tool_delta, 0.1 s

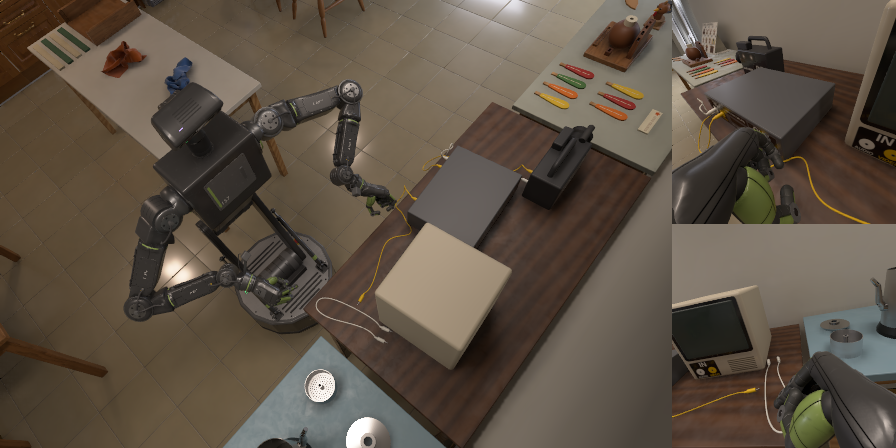R -329 1350 515, 69 64 35, 54 -13 -83, 0, tips 21 44 80, 17 48 124, 6 44 75, -10 41 66, -22 39 60. L -16 1386 795, 16 87 -46, -94 0 -33, 11, tips 18 -28 106, 18 -66 108, 6 -43 74, -10 -41 66, -22 -40 59. Base. Camera 1501, -12 87 48, 99 14 0

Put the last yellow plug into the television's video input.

R500500500t500500500i499500500m500500500r500500500l500500501 L530549515487505520501t500500500i500500500m500500500r500500500l501501500 B500500500
